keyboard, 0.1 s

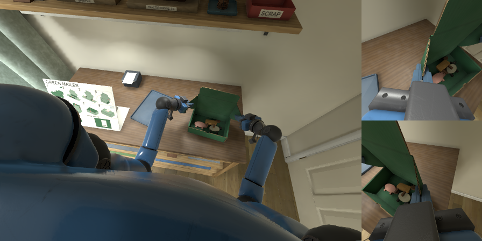R 329 673 405, -25 62 75, 94 -2 33, 6. L 61 674 495, 65 61 45, 56 2 -83, 6. Base. Camera 833, 0 87 49, 100 0 0

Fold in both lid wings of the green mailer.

R> a3 f1 s1 e4 x6 L> d2 s3 q4 x6
